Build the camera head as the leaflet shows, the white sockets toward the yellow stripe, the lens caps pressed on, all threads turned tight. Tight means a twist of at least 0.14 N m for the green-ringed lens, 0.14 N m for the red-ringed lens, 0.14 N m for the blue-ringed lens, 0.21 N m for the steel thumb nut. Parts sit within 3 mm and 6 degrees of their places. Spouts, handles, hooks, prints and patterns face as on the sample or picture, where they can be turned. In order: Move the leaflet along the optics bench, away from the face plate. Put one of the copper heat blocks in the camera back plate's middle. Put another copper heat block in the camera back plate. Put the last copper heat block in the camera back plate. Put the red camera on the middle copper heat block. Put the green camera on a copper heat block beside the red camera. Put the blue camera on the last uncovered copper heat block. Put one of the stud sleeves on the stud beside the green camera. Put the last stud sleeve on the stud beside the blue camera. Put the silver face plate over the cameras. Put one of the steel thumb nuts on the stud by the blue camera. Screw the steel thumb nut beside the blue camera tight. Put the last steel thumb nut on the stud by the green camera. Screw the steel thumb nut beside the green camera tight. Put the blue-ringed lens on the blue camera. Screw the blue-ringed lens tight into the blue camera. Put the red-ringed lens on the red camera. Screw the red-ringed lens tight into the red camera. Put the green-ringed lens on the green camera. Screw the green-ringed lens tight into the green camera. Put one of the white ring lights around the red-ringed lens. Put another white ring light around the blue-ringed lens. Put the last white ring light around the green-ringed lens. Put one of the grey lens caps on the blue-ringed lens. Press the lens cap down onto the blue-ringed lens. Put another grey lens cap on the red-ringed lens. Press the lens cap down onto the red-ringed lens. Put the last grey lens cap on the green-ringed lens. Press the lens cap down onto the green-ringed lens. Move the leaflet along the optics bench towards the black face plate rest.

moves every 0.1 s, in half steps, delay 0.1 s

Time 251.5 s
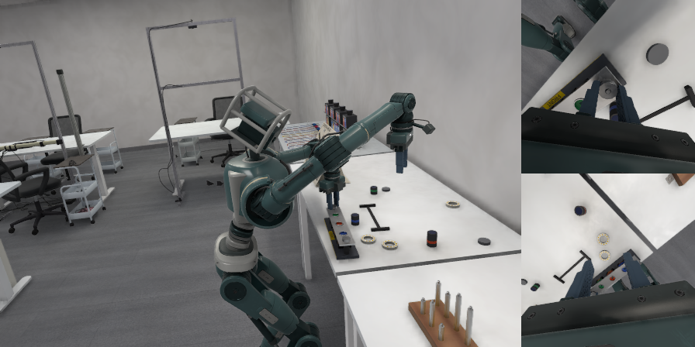C519 R602615535500600500449500414049e540583498 L557675607500600500586500552027e552631682

hold
hold
L500500500500500500500
hold
L500500500500492500511e498494502
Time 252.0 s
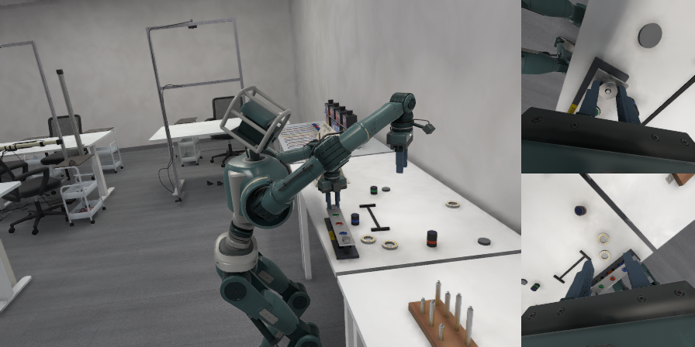C519 R602615536500600500449500414049e540583498 L557675607500600500596500527027e552631682

L500500500500458500500e499490504
L500500500500420500500
L500500500500404500500
L500500500500402500500
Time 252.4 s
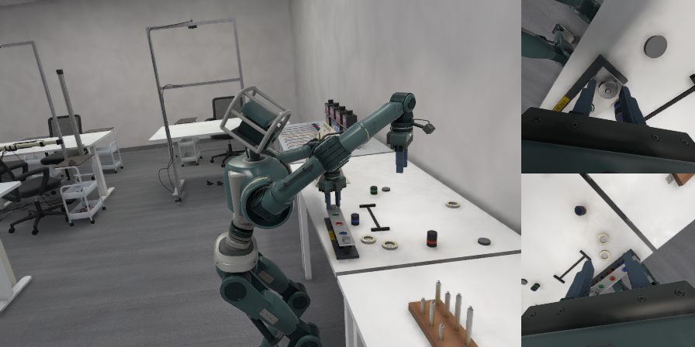C519 R602615536500600500449500414049e540583498 L557675607500600500583500556038e552630682

L500500500500400500500
L500500500500400500500
L500500500500400500500e498488502
L500500500500400500500
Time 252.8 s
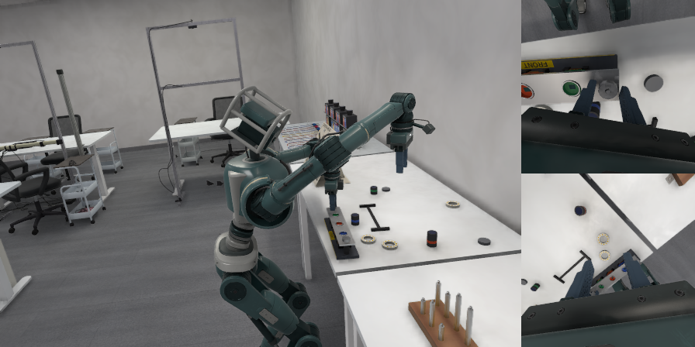C519 R602615536500600500449500414049e540583498 L557675607500600500522500598038e551629682

L500500500500400502500
L500500500500400502500
L500500500502400500500
L500498500502400500500
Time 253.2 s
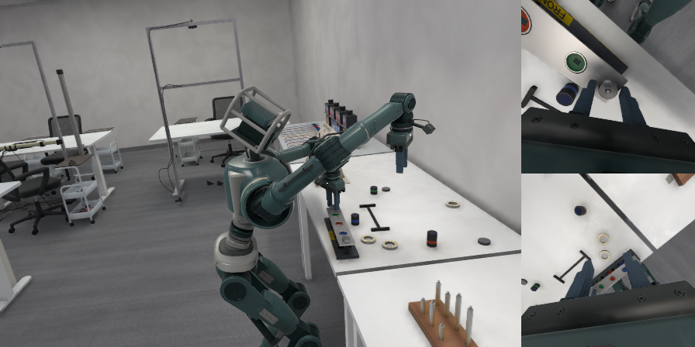C519 R602615535500600500449500414049e540583498 L557675607499600500440500580038e551627682

L500500500500400500500
L500500500500400500500e498488500
L500500500502402500500
L500500500502402500500
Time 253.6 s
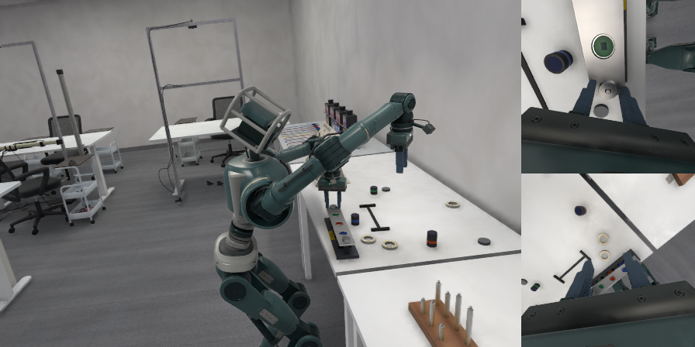C519 R602615536500600500449500414049e540583498 L557675607500600500403500525038e551626682

L500500500500400500500
L500500500500400500500
L500500500500400500500
L500500500502404500500e498486502
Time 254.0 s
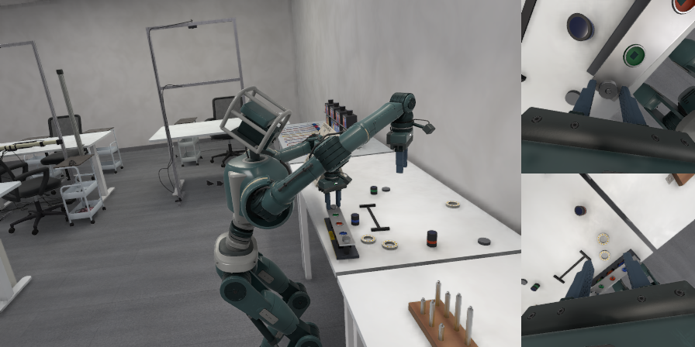C519 R602615536500600500449500414049e540583498 L557675607500600500417499444038e551624683

L500500500502430500500
L500500500500460500484
hold
L500500500500506500500
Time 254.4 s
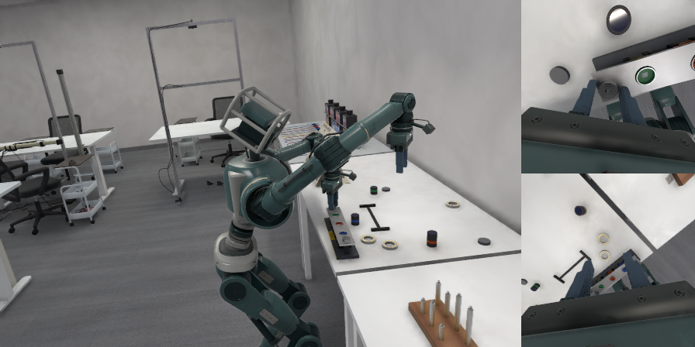C519 R602615535500600500449500414049e540583498 L557675607500600500449500414035e551622682

L500500500500544500500
L500500500500580500500
L500500500500596498500
L500500500498598500500
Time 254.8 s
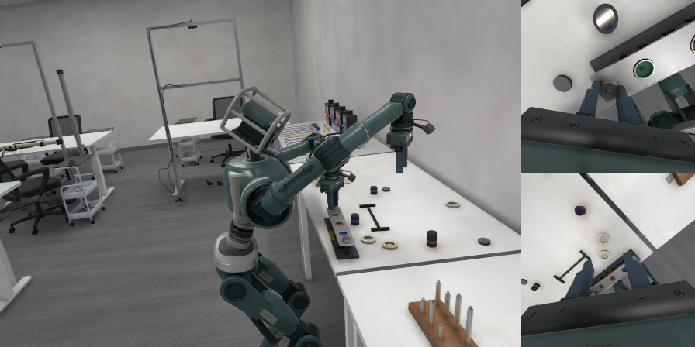C519 R602615536500600500449500414049e540583498 L557675607500600500420500440027e551624682

L500500500498598500500e500506500
L500500500498598500500
L500500500498598500500
L500500500498600500500
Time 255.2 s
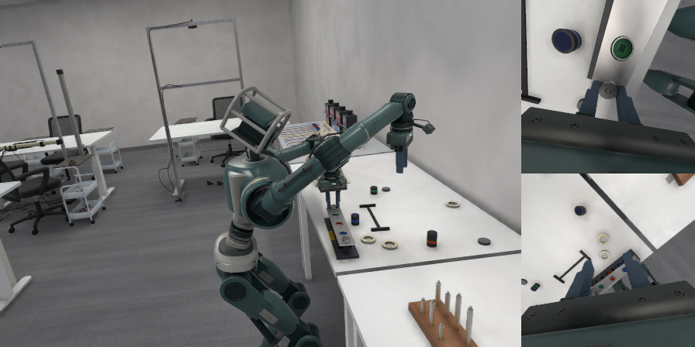C519 R602615535500600500449500414049e540583498 L557675607500600500400500502027e551625682

L500500500498600500500
L500500500498598500500
L500500500500598500500e500502502
L500500500500598500500
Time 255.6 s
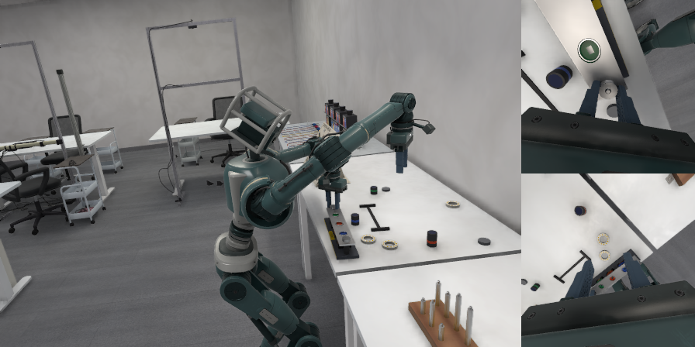C519 R602615535500600500449500414049e540583498 L557675607500600500428500570027e551627682

L500500500498598500500
L500500500498598500500
L498500500498598500500
L498500500498596500500
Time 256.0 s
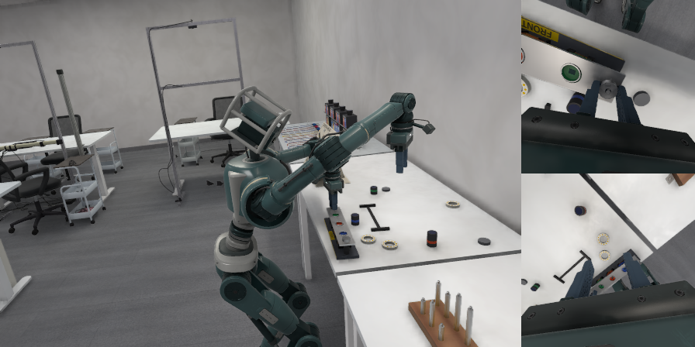C519 R602615535500600500449500414049e540583498 L557675607500600500505500600027e552629682

L498500500498580500500
L498500500498558500500e498498502
L500500500500540500500
L498500500500526502500
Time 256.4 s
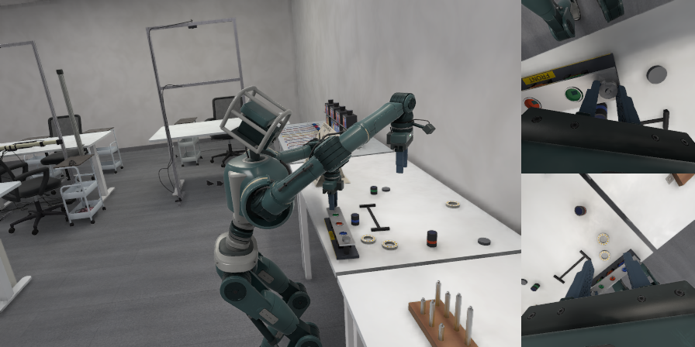C519 R602615535500600500449500414049e540583498 L557675607500600500552500585027e552629682

L498500500500512502500
hold
hold
L498500500500518500500
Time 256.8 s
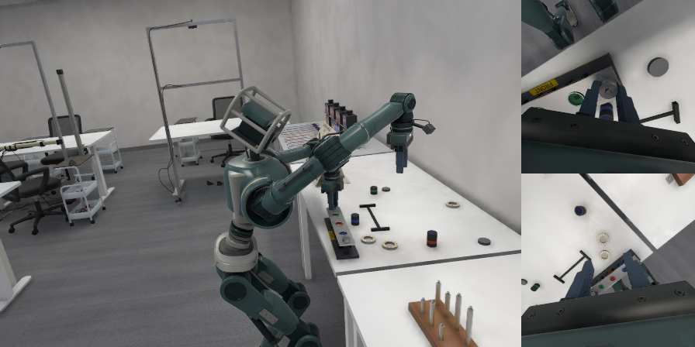C519 R602615535500600500449500414049e540583498 L557675607500600500562500579027e552629682

L498500500500532500500
L500500500500522500500
hold
hold
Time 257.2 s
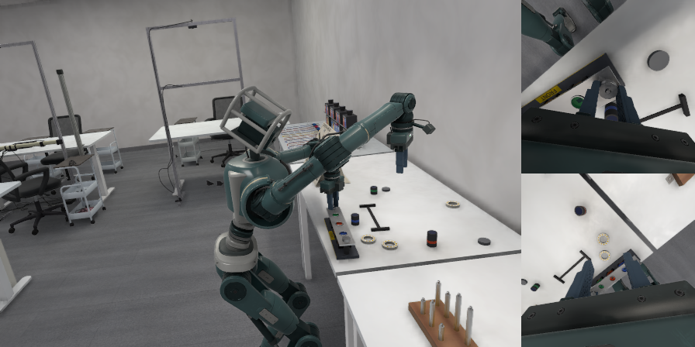C519 R602615535500600500449500414049e540583498 L557675607500600500572500569027e552630682

hold
L498500500500502500512
hold
hold
hold
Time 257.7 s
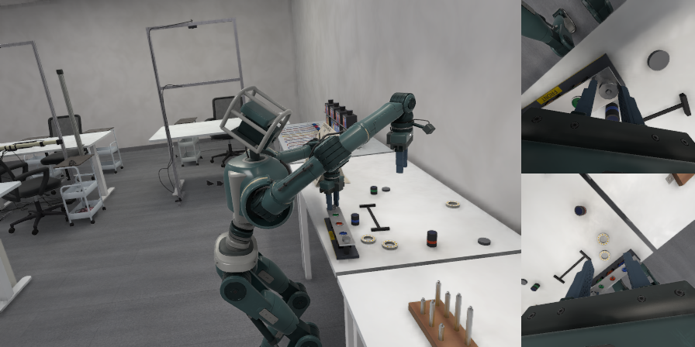C519 R602615536500600500449500414049e540583498 L557675607500600500573500569039e552630682

L502488500500496500500
L504466499500490500500
L515460491500474500510
L532472483500450500500
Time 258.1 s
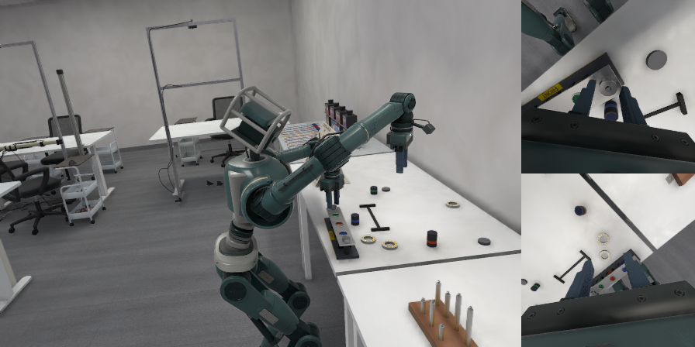C519 R602615536500600500449500414049e540583498 L557672607500600500570500571039e552628682

L543486477500438500500
L549498476500434500500
L549508476500434500500
L547514476500434500500
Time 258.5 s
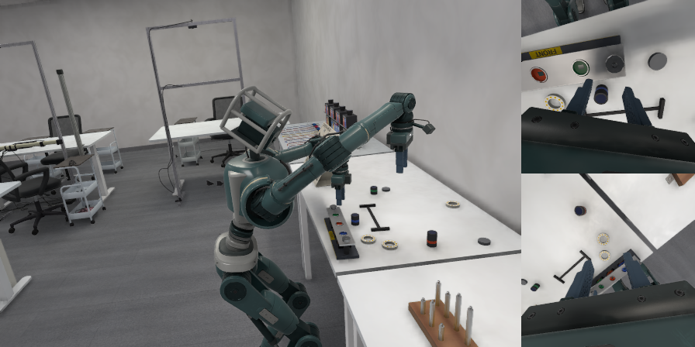C519 R602615536500600500449500414049e540583498 L567668602500600500528500596049e555625674

L543518477500438500500
L539520479500442498500
L528520485500454498500
L515518493500468500500e503498491
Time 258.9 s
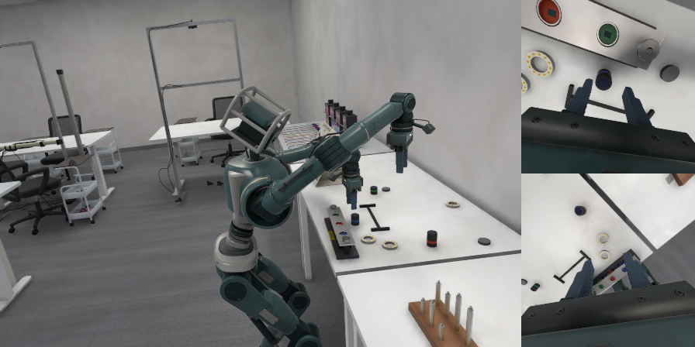C519 R602615535500600500449500414049e540583498 L576672597500600500482500598049e557626669

L506512497500482500500e501500496
L502506500500490498500
L500504500
L500502500500498500500
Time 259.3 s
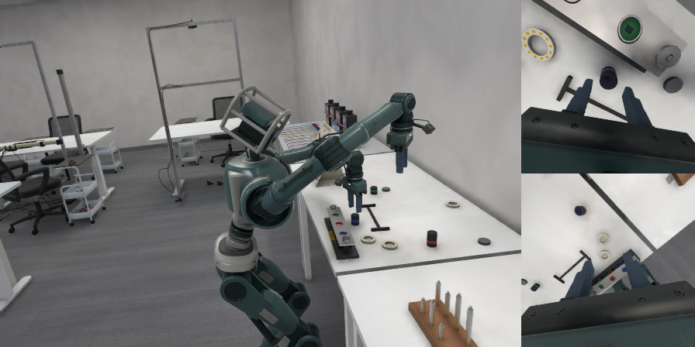C519 R602615535500600500449500414049e540583498 L577675596500600500469500595049e557627669

hold
L500500500
hold
L500512500
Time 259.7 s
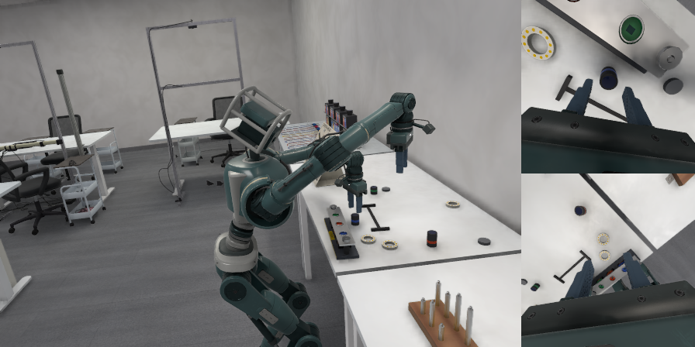C519 R602615535500600500449500414049e540583498 L578675596500600500469500595049e557627669

L500536500
L498548502
L498542502
L500530500
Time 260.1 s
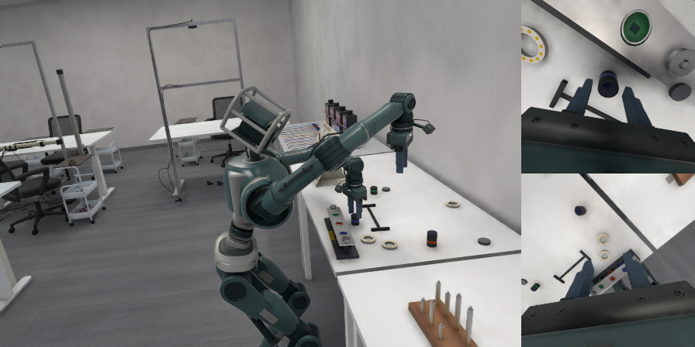C519 R602615536500600500449500414049e540583498 L577682597500600500469500595049e557630669

L500520500
L500510500
hold
hold
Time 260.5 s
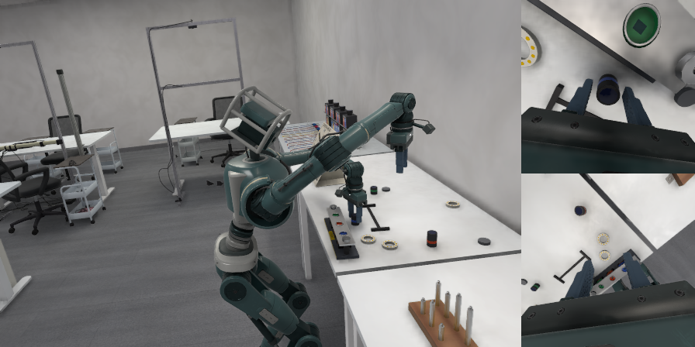C519 R602615536500600500449500414049e540583498 L577686597500600500469500595049e557633669

L500498500500500500460
L500498500500500500460
L500500500500500500460
L500500500500500500461
hold
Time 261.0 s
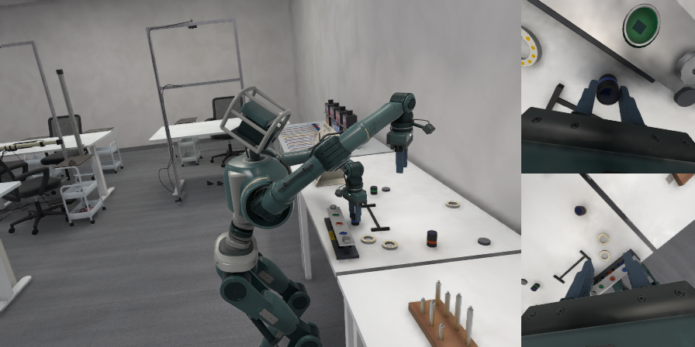C519 R602615536500600500449500414049e540583498 L577686597500600500469500595033e557632669

hold
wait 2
L500474498500494500500
L497448492500486500500
L491436481500476500500
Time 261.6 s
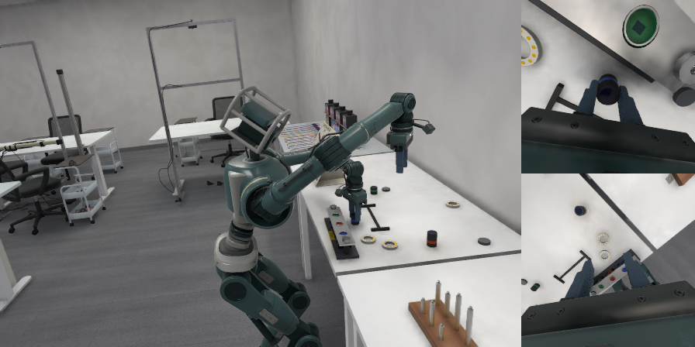C519 R602615536500600500449500414049e540583498 L577684597500600500467500594031e557631669

L485438468500466500500
L478446453502464500500
L474454443502464500500
L471466438500464500500
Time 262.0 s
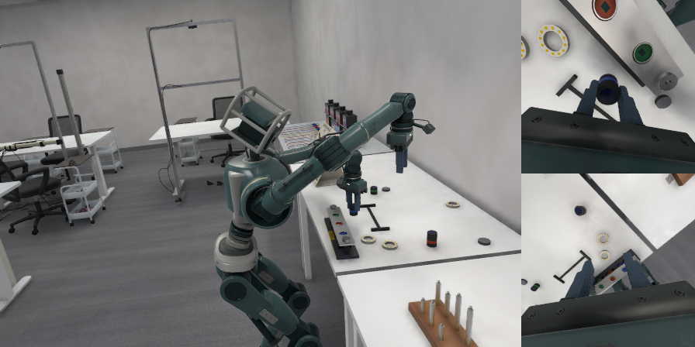C519 R602615536500600500449500414049e540583498 L573669588500600501443500582031e559623660

L471474434500464500500
L468480432500464500500
L468486432500464498500
L466492431498464498500
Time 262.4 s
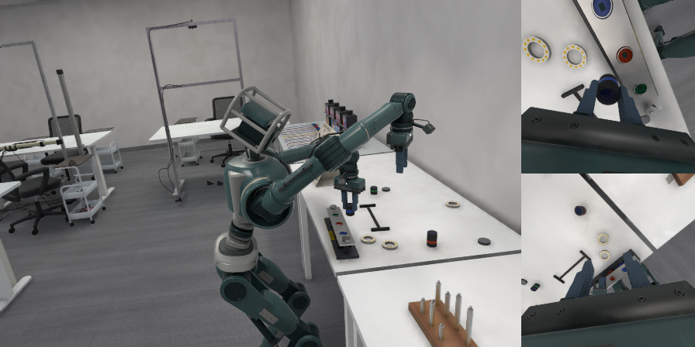C519 R602615536500600500449500414049e540583498 L567664575500600501425499566031e560619649

L466498431498464500500
L468502432500464500500
L471508438500466500500
L478510453500474500500
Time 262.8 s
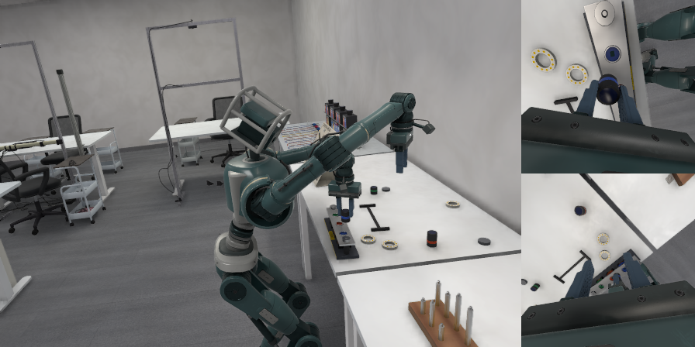C519 R602615535500600500449500414049e540583498 L559664558500600501408500540031e558617631

L487512470500482498500
L493510485498490498500
L497508494498496500500
L500506498
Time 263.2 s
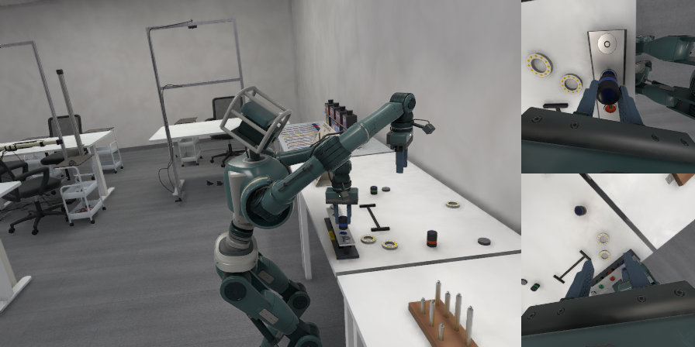C519 R602615535500600500449500414049e540583498 L556666552500600500404500529031e557617627

L500502500
hold
hold
L500510500
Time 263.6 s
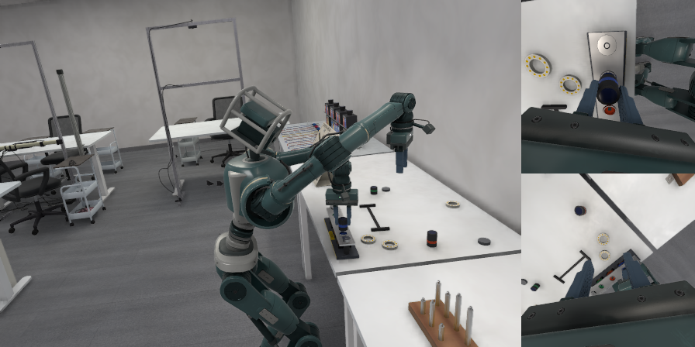C519 R602615536500600500449500414049e540583498 L556667552500600500404500529031e557618627

L500520500
L498518500
L500510500
L500506500
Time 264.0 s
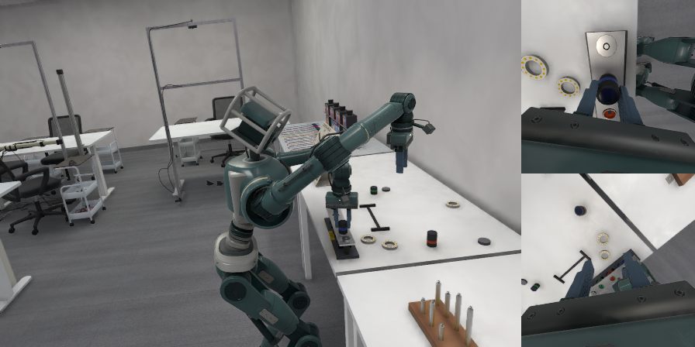C519 R602615535500600500449500414049e540583498 L556670552500600500404500529031e557620628

L500502500
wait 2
L500502500500542500506
L500502500500584500500
L500502500500598500500
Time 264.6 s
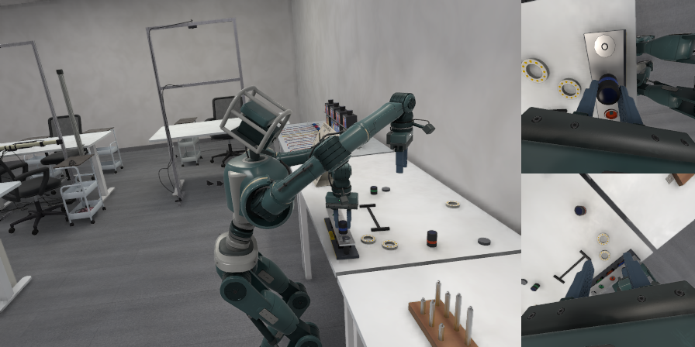C519 R602615536500600500449500414049e540583498 L556670552500600500413500549032e558620628

L500502500500600500500
L500502500500602500500
L500502500500602500500
L500502500500600500500
